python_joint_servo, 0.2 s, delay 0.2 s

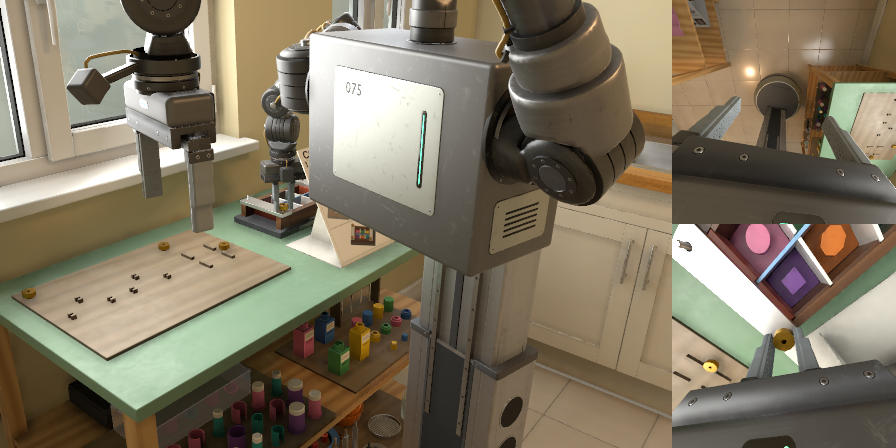R joints 83 141 -128 86 -48 8 -36, -161 -693 85, 0 0 -100, -95 30 0, 27. L joints 150 -3 -134 104 -29 49 -161, 456 34 452, 0 0 -100, 0 -100 0, 110. Torso joints 868. Base. Camera 716 633 693, -58 -72 -38, -79 62 2
right.servo_j([1.442, 2.466, -2.232, 1.502, -0.837, 0.145, -0.633])
right.gripper.move(0.027)
left.servo_j([2.625, -0.052, -2.347, 1.806, -0.512, 0.858, -2.804])
left.gripper.move(0.110)
torso.move(0.868)
base.move(0.000, 0.000, 0.000)

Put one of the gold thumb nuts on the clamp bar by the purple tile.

right.servo_j([1.562, 2.524, -2.124, 1.463, -1.017, 0.065, 0.147])
right.gripper.move(0.000)
left.servo_j([2.625, -0.051, -2.347, 1.809, -0.512, 0.856, -2.803])
